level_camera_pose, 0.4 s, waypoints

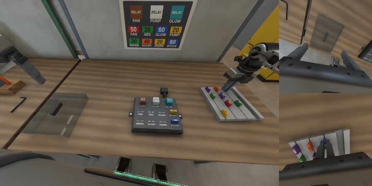R 487 380 360, 0 100 0, 100 0 3, 8. L -370 195 214, 0 100 0, 99 0 10, 110. Base. Head 9 50. Camera 418, 0 76 65, 100 0 0
R622595340500600500600500503008 L407549303500600500599500510110 B500500500 E500500

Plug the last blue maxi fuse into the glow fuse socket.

R621589340500600500600500503000 L407549304
